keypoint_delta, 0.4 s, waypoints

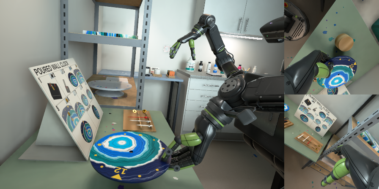R 222 30 1038, 0 100 0, -100 0 -9, 96, tips 15 -12 123, 21 106 124, 4 106 125, -13 107 122, -28 104 102. L 66 239 411, -96 28 5, -27 -96 9, 0, tips 20 -61 112, 21 -72 126, 4 -70 125, -13 -72 122, -27 -76 110. Base. Camera 1181, 2 24 97, 100 -9 0

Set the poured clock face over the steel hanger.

R500500500500500500500500500 L485501477515498570513498567t501490493i500510498m500506498l500500500 B500500500
